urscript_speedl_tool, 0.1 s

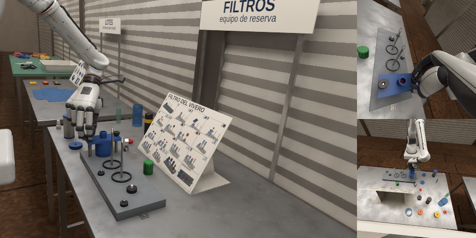R -312 381 951, 0 100 -1, -5 -1 -100, 32, tips 21 40 176, 33 93 178, 9 93 178, -14 57 93, -30 56 84. Base. Camera 507, 3 29 96, 100 -9 0

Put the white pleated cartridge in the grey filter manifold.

speedl(in_tool([-0.012, -0.018, -0.073, -0.01, 0.00, -0.09]), a=5)
rq_move(196)
set_thumb([0.000, 0.000, 0.000])
set_index([0.000, 0.000, 0.000])
set_middle([0.000, 0.000, 0.000])
set_ring([0.000, 0.000, 0.000])
set_little([0.000, 0.000, 0.000])
set_base([0.000, 0.000, 0.00])
